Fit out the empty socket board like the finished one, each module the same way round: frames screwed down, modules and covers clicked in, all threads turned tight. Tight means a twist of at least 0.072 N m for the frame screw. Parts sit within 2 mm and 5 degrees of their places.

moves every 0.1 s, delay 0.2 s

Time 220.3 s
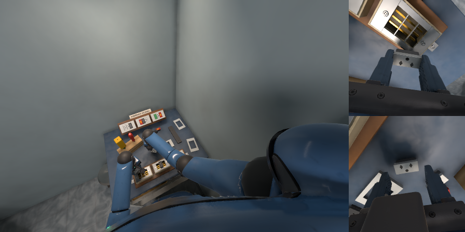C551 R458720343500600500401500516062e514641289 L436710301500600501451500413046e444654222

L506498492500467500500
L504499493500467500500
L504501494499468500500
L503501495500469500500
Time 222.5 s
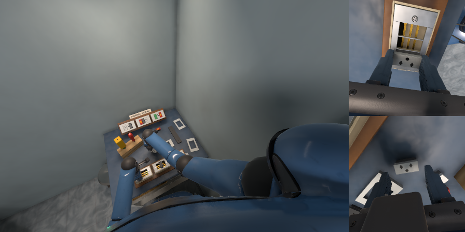C551 R458720343500600500401500516062e513641290 L440715296500600500544500410046e444653216

L500514500
L500514499
L500514499
hold
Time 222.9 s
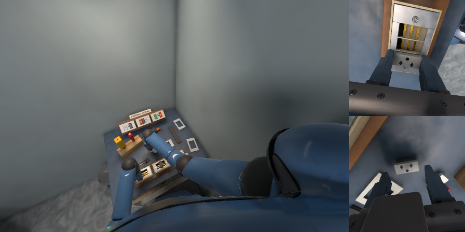C551 R458720343500600500401500516062e513641290 L439718296499600500544500410046e444653217

L500509499
L500504499
L500500499
L500497499
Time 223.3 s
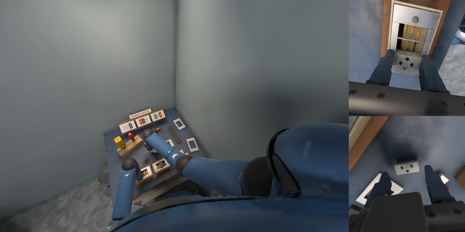C551 R458720343500600500401500516062e513641290 L439718296500600500544500410046e444653217

L500496500
hold
hold
hold
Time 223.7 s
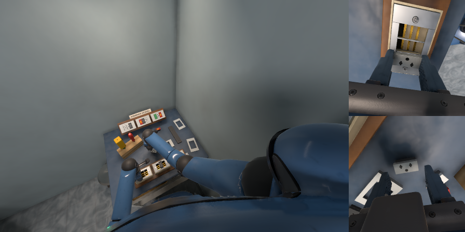C551 R458720343500600500401500516062e514641289 L440718295500600500544500410046e444653216

R501507500
R501514500
R500515500
R500513500
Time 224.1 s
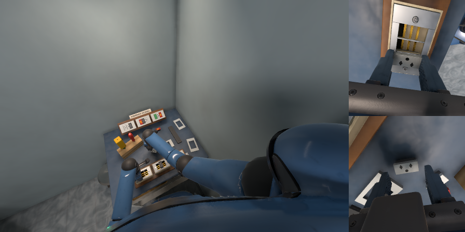C551 R458722343500600500401500516062e513640290 L440718296500600500544500410046e444653216

R500507499
hold
hold
R501500500500500500475 L500496499500500501512
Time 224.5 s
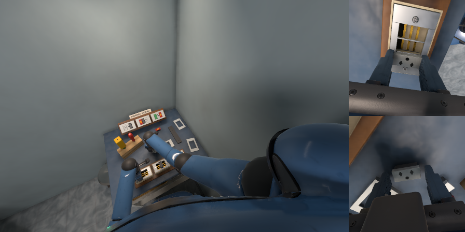C551 R458727343500600500401500516062e512639291 L440718296500600500544500410046e444653216

hold
hold
R500499499
hold
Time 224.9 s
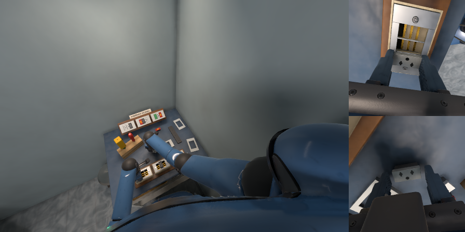C551 R458727343500600500401500516055e512639291 L440717296499600500544501410057e444653216

hold
hold
hold
R500500500
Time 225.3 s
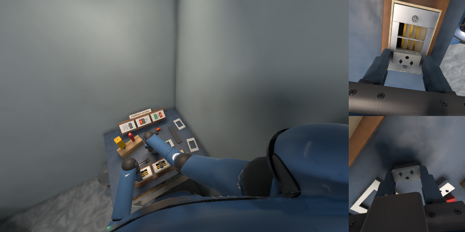C551 R458727343500600500401500516046e512639291 L440717296499600500544500410058e444653216

hold
hold
R502495497500505500500 L498494502501497498500
R506490493500510500500 L494487504502493496500
R513483486500515500500 L486479509503489495500
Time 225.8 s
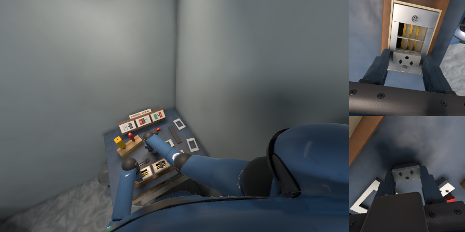C551 R458727343500600500402500517046e512640291 L440717296499600500544500410058e444653216

R519477478500521500500 L477473513504486494500
R523473473500526500500 L470470517505484493500
R524472471500529500500 L466469520506483493500
R525473471499529500500 L465468520506481493500
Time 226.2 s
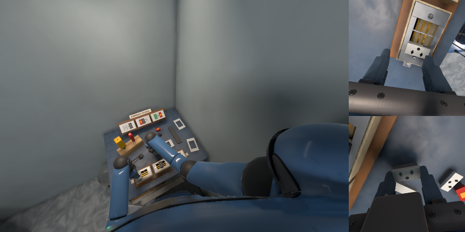C551 R464718335500600500410499543046e524648279 L432707300508600506560500420058e446653220

R525478471499529499500 L465468521507480493500
R524489472499527499500 L464468521508479494500
R522501475500524500500 L464467521509479495500
R515508482500517500500 L464468521510480496500
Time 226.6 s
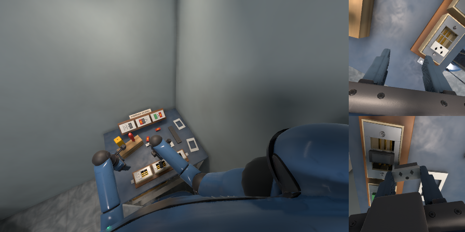C551 R474708324500600501433499574046e533652270 L418695308515597518578499438058e443654227

R509510490499510500500 L464468521510480496500
R504507495499505500500 L464469521510480497500
R501504498 L466471520509482498500
L473477515507486498500
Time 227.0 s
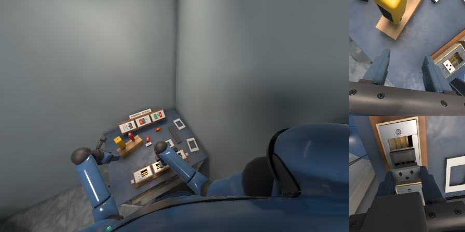C551 R481711316500600500456500590046e541653263 L400678319513591538595500469058e436653237

L481484510506490499500
L491492505503494500500
L498497501
hold
